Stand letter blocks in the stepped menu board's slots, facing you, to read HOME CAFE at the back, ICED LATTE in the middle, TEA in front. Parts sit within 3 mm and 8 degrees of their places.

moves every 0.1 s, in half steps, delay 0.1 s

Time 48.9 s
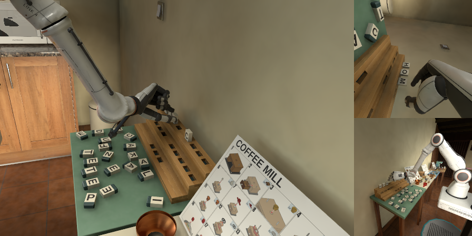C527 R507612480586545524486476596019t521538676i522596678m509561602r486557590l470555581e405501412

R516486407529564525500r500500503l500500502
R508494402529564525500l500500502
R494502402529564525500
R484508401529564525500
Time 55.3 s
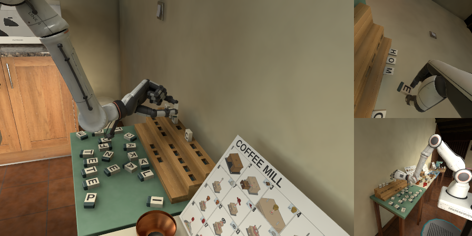C527 R508601476598515512494462592013t521542677i522589678m509564589r486560580l469559573e407505418

R518496509467456481500
R510500500473466485500
R504502494480476489500
R502502494488484494500
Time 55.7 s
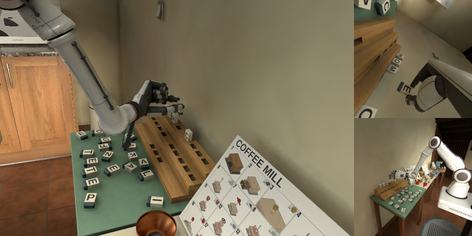C527 R511600479593507536465488593013t521542677i522589678m509564589r486560580l469559573e411507410

R500500496494492498500
hold
R498498500500500502500
R500498498
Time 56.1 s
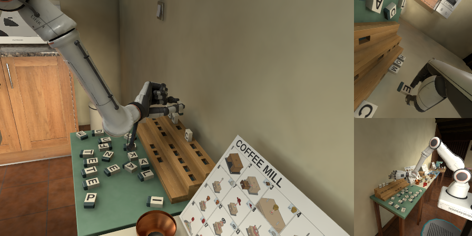C527 R511600479591506541460492591013t521542677i522589678m509564589r486560580l469559573e412507408

hold
R500508500
R500528502500496500500
R500542502
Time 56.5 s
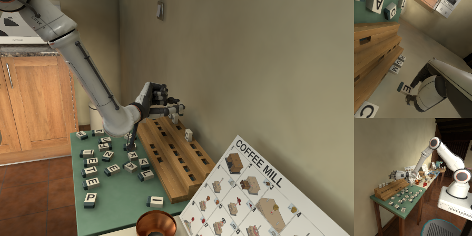C527 R511602479591507541460492591013t521542677i522589678m509564589r486560580l469559573e413507408

R502546502
R500544504502500500500
R498546504
R498538502
